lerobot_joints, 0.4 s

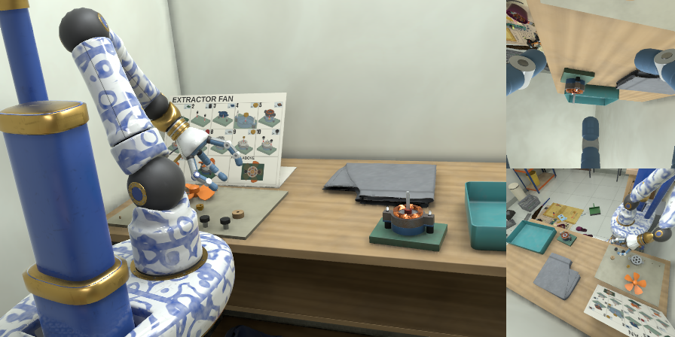R joints -87 25 -55 124 -23 57 56, 380 68 144, 16 -65 -74, 96 -6 26, 83, tips 0 -50 147, 43 25 147, -43 25 147. Torso joints 483. Base. Camera -686 -712 595, 80 52 -32, 51 -85 -10
{"j1.pos": -86.9, "j2.pos": 25.4, "j3.pos": -55.4, "j4.pos": 124.3, "j5.pos": -22.8, "j6.pos": 56.9, "j7.pos": 56.2, "grip.pos": 59, "thumb_x.pos": 0.0, "thumb_y.pos": -49.9, "thumb_z.pos": 146.5, "index_x.pos": 43.3, "index_y.pos": 24.6, "index_z.pos": 146.7, "middle_x.pos": -42.9, "middle_y.pos": 24.7, "middle_z.pos": 147.0, "t1.pos": 483.3, "forward.pos": 0.0, "left.pos": 0.0, "turn_left.pos": 0.0}

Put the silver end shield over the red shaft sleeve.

{"j1.pos": -81.2, "j2.pos": 21.2, "j3.pos": -45.8, "j4.pos": 120.2, "j5.pos": -10.7, "j6.pos": 55.5, "j7.pos": 44.1, "grip.pos": 59, "thumb_x.pos": 0.0, "thumb_y.pos": -49.5, "thumb_z.pos": 146.6, "index_x.pos": 43.6, "index_y.pos": 24.7, "index_z.pos": 146.7, "middle_x.pos": -43.2, "middle_y.pos": 24.8, "middle_z.pos": 147.0, "t1.pos": 483.3, "forward.pos": 0.0, "left.pos": 0.0, "turn_left.pos": 0.0}
